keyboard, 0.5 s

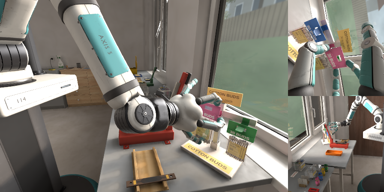R 189 179 377, 84 21 51, 55 -34 -76, 68, tips 0 -42 147, 98 -32 141, 22 32 146, -27 37 147, -98 -32 140. Base. Camera 386, -1 32 95, 100 2 0

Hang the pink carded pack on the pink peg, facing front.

> d6 f49 w6 i6 q6 l4 x15
